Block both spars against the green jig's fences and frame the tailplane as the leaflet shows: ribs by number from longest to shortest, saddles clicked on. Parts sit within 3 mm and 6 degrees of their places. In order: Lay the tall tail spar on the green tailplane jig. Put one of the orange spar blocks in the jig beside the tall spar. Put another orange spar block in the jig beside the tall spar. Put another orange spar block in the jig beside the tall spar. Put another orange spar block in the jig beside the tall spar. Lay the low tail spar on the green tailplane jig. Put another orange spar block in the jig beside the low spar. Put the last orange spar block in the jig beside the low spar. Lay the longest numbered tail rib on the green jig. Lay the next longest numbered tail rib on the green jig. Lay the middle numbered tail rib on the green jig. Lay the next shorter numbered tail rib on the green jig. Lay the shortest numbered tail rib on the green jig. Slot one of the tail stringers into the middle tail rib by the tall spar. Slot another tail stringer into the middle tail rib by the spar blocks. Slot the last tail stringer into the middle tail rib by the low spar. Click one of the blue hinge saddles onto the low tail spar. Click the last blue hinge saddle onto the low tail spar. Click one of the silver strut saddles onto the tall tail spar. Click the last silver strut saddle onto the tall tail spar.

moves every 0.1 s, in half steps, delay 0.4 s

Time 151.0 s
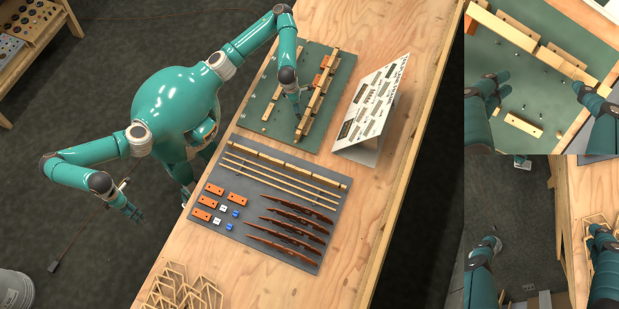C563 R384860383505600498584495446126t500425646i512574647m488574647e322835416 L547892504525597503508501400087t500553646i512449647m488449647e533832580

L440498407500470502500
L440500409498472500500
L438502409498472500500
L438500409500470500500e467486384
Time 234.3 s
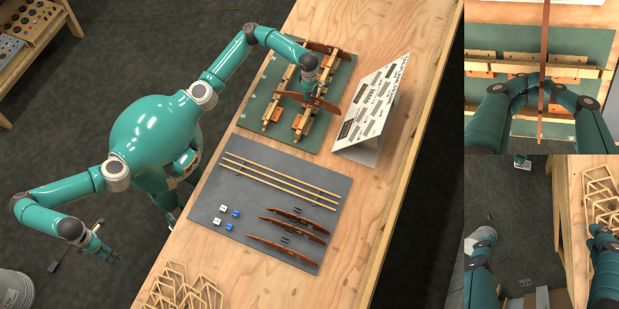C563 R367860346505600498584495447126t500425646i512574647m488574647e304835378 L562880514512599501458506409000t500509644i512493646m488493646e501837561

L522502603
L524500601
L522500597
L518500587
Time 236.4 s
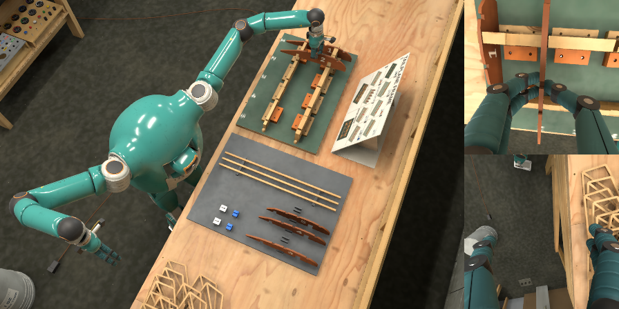C563 R367860346505600498584495447126t500425646i512574647m488574647e304835378 L573885571513599503459508409000t500509644i512493646m488493646e492840569

L500526500t500477487i500520489
L500526500
L500528498
L500528500e500508504
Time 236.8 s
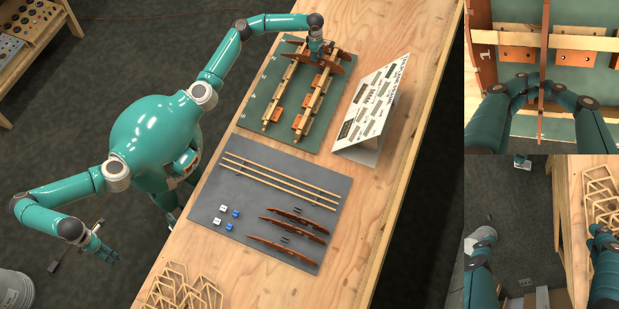C563 R367860346505600498584495447126t500425646i512574647m488574647e304835378 L573892572513599502459508409000t500509644i512493646m488493646e491840570

L500524500
L500518500
L500512500
hold
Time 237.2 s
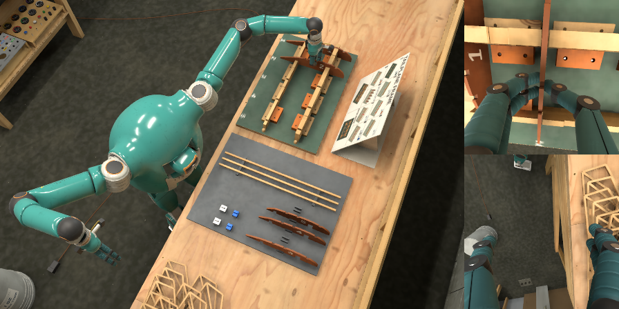C563 R366860346505600498584495447126t500425646i512574647m488574647e304835378 L573898571513599502459508409000t500509644i512493646m488493646e491840570

hold
hold
L500502500t500488495i500510496m500510496
L500500498t500500501i500501500m500501500
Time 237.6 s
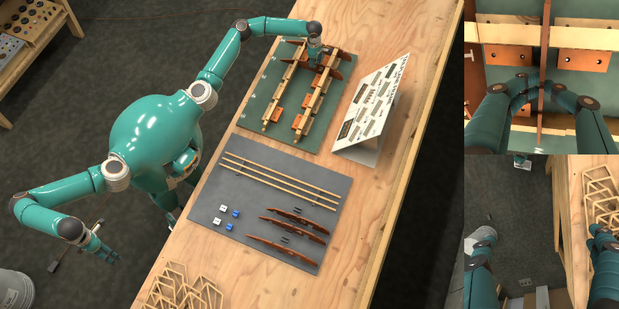C563 R366860346505600498584495447126t500425646i512574647m488574647e304835378 L573902571514599502459508409000t500509644i512493646m488493646e491841570

Lt500501500i500499500m500499500
L500498498t500502500i500498500m500498500
L500486498t500503499i500497499m500497499
L498470496t500503499i500497499m500497499
L495460482t500501499
L488458461i500499500m500499500
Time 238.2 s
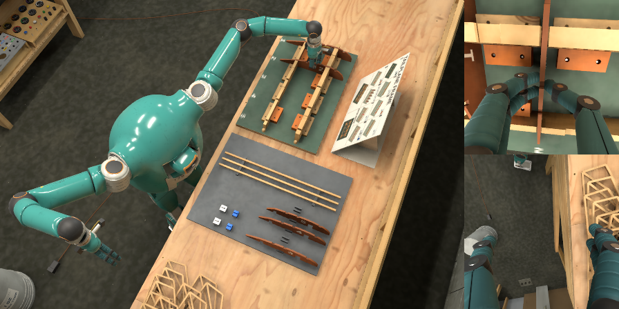C563 R366860346505600498585495447126t500425646i512574647m488574647e304835378 L573901571513599502459508409004t500511645i512491647m488491646e491841570

L483468433500500500500i500498500m500498500
L478478413498500498500t500501501m500498501e492502506
L476488403t500502502i500498501m500498501e494504504
L474494399498500498500e500502500
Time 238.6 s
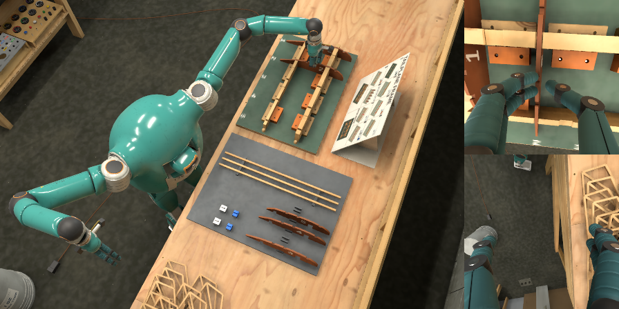C563 R366860346505600498584495447126t500425646i512574647m488574647e304835378 L572895568514599502459508409009t500514644i512487646m488487646e490841570

L474498397496500498500t500502500m500499500
L474498397t500501500i500499500
L472500397496500500500
L472500395
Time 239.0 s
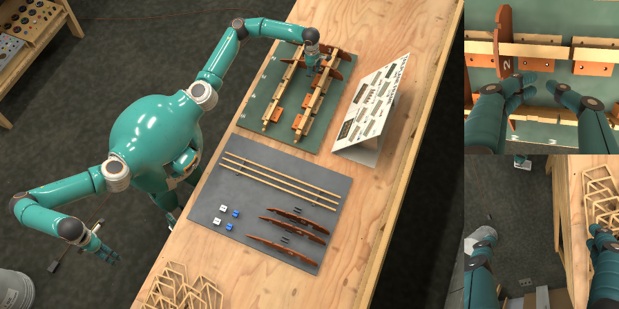C563 R367860346505600498585495447126t500425646i512574647m488574647e304835378 L568891552515599502459508409012t500515645i512486646m488486646e489840571

L472500395498502498500
L474502395498502498500
L474500397496500498500
L474500397
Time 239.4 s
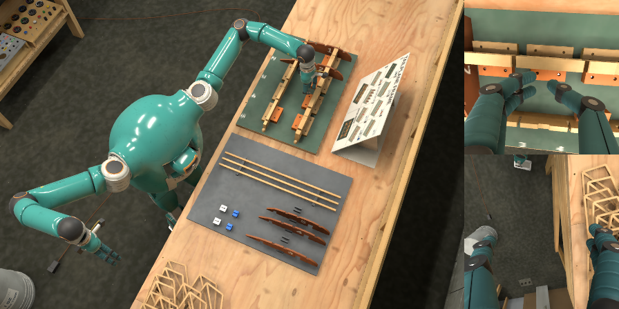C563 R367860346505600498584495447126t500425646i512574647m488574647e304835378 L562890526517599500459507409015t500516645i512484647m488485646e491839569

L472500397496500500500
L472500395496500498500
L474500395
L474500395498502498500
